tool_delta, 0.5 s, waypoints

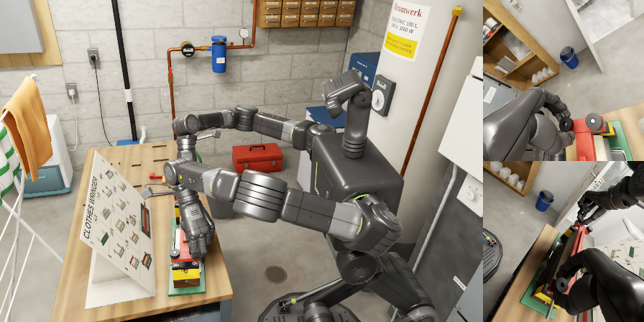R -144 727 947, 0 100 0, 11 0 -99, 20, tips 15 29 124, 24 64 125, 6 64 125, -10 41 65, -21 39 59. L -109 726 679, 0 100 0, -50 0 87, 23, tips 15 -27 125, 24 -65 125, 6 -65 126, -10 -41 66, -21 -39 60. Base. Camera 881, 2 54 84, 100 -3 0

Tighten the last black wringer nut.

R500500500501500600484t501515497i499493498m500493498r500500494l501501496 L501500500500500600481t501481495i499509498m500510497r500500496l500500497 B500500500
